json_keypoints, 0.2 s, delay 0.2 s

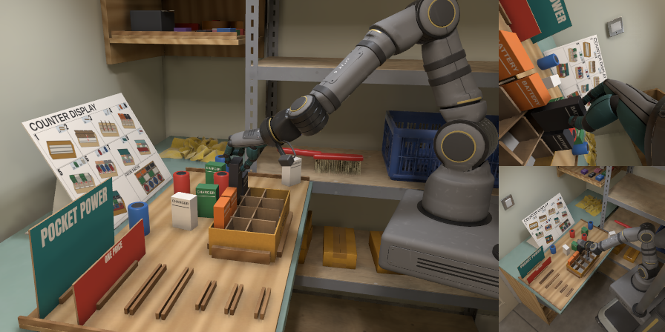R 510 178 159, 42 -29 -86, 88 34 32, 11, tips 13 22 104, 14 53 106, 6 38 52. Base. Camera 48 958 461, 46 -83 -32, -88 -48 1
{"arm": {"points": [459.6, 212.4, 262.1, 496.6, 172.3, 154.1, 523.7, 182.8, 163.9], "thumb": [12.6, 22.4, 104.4], "index": [13.7, 53.1, 105.7], "middle": [5.5, 38.1, 52.2]}, "base": [0.0, 0.0, 0.000]}

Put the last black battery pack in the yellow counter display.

{"arm": {"points": [464.6, 215.1, 242.5, 500.9, 175.0, 134.9, 519.1, 180.9, 140.8], "thumb": [13.4, 33.5, 101.6], "index": [14.8, 43.4, 103.0], "middle": [5.5, 38.2, 52.1]}, "base": [-0.1, 0.0, 0.000]}
